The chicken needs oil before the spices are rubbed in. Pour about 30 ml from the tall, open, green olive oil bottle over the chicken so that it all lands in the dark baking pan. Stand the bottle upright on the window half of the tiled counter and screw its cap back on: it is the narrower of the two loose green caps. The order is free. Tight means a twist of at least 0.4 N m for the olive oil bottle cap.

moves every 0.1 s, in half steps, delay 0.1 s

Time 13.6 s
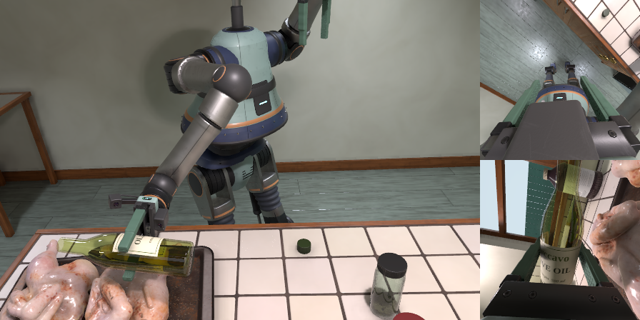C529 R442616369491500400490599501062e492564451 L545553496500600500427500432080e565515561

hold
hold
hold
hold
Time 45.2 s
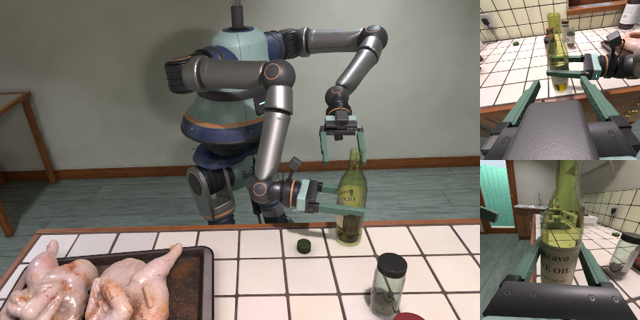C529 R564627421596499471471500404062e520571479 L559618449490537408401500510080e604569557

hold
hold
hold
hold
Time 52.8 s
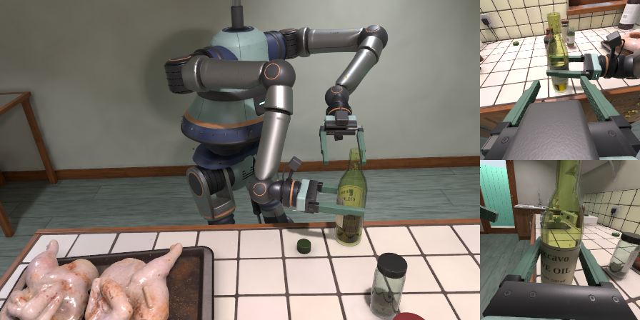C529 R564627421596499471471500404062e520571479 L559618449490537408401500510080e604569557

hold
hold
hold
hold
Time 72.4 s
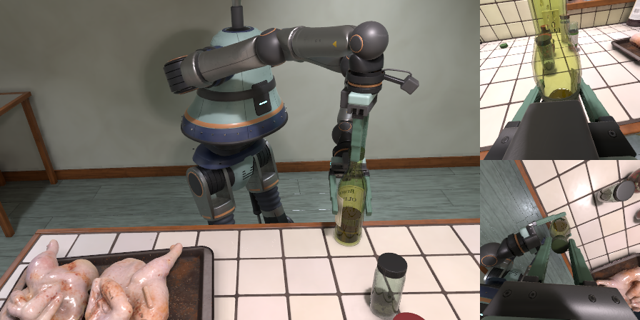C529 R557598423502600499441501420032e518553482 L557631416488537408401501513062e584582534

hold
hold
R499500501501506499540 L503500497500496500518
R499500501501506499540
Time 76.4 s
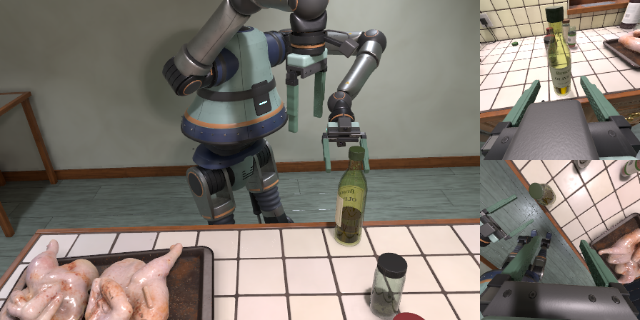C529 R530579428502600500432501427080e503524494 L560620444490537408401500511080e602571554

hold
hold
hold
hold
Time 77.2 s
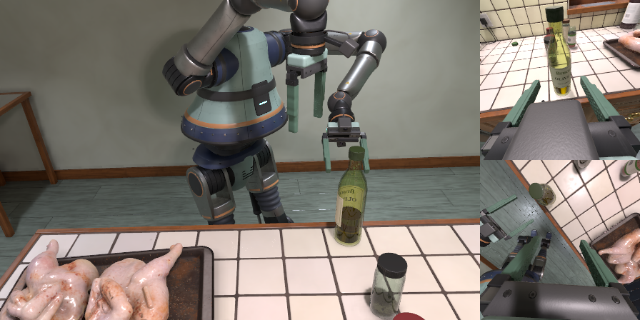C529 R530579428502600500432501427080e503524494 L560620444490537408401500511080e602571554

hold
hold
hold
hold
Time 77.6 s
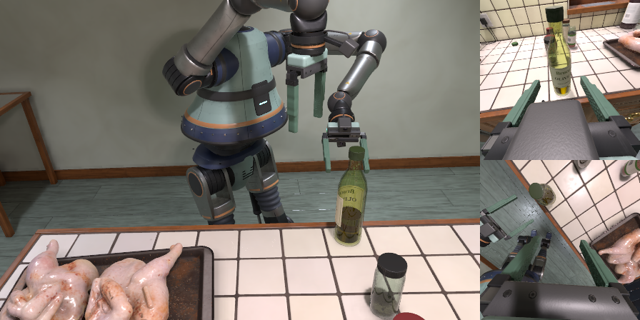C529 R530579428502600500432501427080e503524494 L560620444490537408401500511080e602571554

done
